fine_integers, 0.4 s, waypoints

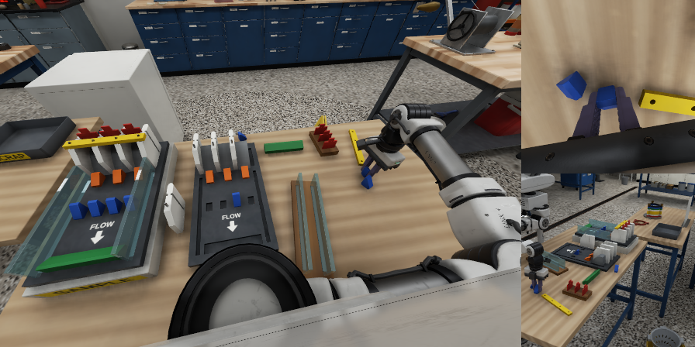R 563 -463 24, 0 0 -100, 100 9 0, 21. Base. Head -10 52. Camera 244 -14 508, 61 -11 -78, -18 -98 0
56260,-46308,2381,21143,23193,18,2121,0,0,0,-1822,8991

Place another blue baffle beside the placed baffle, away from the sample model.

56202,-45718,6663,21642,22731,15,15,-3,-3,0,-1817,8990
